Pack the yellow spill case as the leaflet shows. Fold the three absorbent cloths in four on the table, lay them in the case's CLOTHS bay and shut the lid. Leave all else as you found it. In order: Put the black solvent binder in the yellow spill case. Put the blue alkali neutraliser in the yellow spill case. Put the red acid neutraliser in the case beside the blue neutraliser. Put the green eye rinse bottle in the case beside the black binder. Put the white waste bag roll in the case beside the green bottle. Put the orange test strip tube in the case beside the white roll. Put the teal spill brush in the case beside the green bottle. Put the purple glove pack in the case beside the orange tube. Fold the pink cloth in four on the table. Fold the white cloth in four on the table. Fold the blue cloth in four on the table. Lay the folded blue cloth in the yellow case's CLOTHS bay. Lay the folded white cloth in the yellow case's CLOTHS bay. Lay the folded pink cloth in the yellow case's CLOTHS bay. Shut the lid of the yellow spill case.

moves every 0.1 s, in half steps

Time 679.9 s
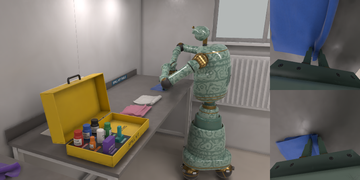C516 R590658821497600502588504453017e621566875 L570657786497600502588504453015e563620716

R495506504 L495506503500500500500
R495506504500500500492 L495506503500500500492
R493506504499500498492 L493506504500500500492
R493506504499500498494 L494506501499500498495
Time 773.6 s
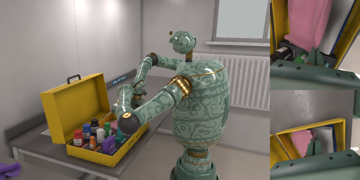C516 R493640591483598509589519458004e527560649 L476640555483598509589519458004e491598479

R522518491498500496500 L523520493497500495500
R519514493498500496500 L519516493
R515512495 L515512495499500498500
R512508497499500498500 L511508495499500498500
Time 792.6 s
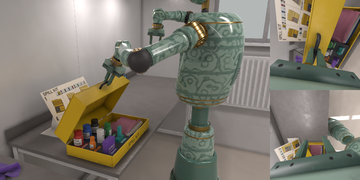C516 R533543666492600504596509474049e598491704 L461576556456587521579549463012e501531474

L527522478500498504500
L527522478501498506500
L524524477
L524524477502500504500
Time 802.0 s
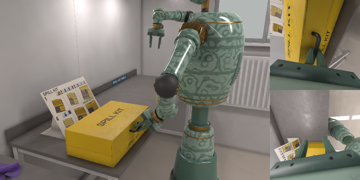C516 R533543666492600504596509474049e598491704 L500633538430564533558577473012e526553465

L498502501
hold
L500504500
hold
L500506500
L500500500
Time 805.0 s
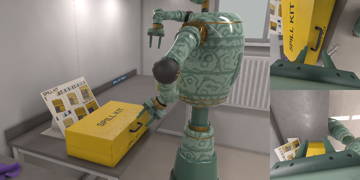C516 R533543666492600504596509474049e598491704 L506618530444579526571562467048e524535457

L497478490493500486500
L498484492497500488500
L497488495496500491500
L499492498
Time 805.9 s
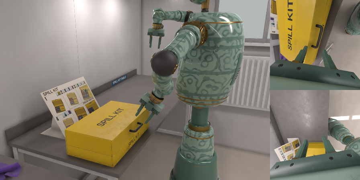C516 R533543666492600504596509474049e598491704 L506614529453585522577552464051e522529455

L496492495498500496500
L492482493495498489506
L487472491492498484500
L483466488489500478504
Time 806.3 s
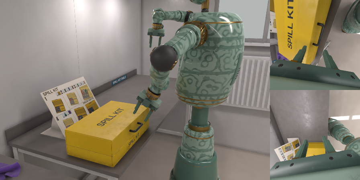C516 R533543666492600504596509474049e598491704 L503610527460590518582544462061e521525455

L483464488490500476500
L483460488490500476504
L482458486490500476500
L482454486490500476503
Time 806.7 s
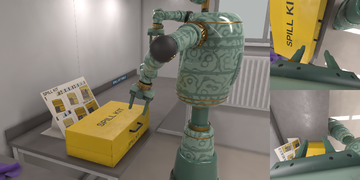C516 R533543666492600504596509474049e598491704 L499601524477597511588526459068e521517454

L482452486493500481500
L480452487494498487503
L480450487496498491500
L480448486496500493503
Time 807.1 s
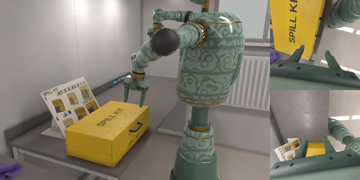C516 R533543666492600504596509474049e598491704 L495591521486599507590516458074e522511453

L480446486496500493500
L480446487497500490503
L480448487497500490500
L478448486496500493500
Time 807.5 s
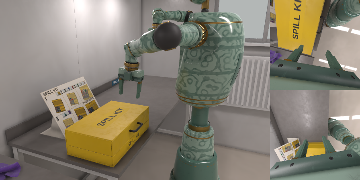C516 R533543666492600504596509474049e598491704 L490579518492600504590509458077e524506452

L480454487496500493500
L486460489496500493500
L489470492
L493480495498500496503
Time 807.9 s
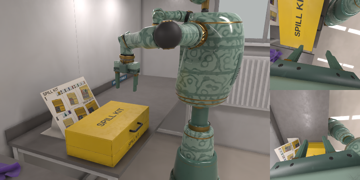C516 R533543666492600504596509474049e598491704 L487571516496600502590505458077e524505452

L496490497
hold
L500498500
hold
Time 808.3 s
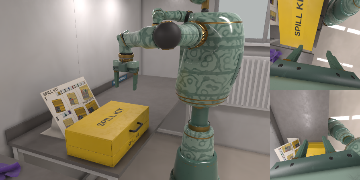C516 R533543666492600504596509474049e598491704 L487570516497600502590504458080e524506452

hold
hold
hold
hold
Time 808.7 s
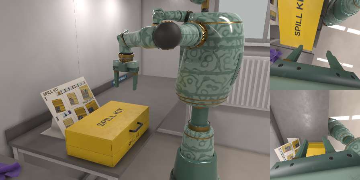C516 R533543666492600504596509474049e598491704 L487570516497600502591504458080e524506452

hold
hold
hold
L500500500
done
